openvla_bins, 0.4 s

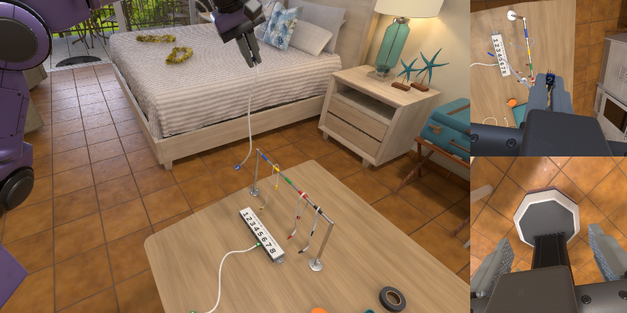R -218 417 321, -1 78 63, -15 62 -77, 94. L 40 -225 594, 37 58 73, 89 -45 -9, 9. Base. Camera 715, 1 -78 -63

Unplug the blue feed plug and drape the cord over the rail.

128 128 128 128 128 128 255 169 104 166 141 145 77 0 128 128 128
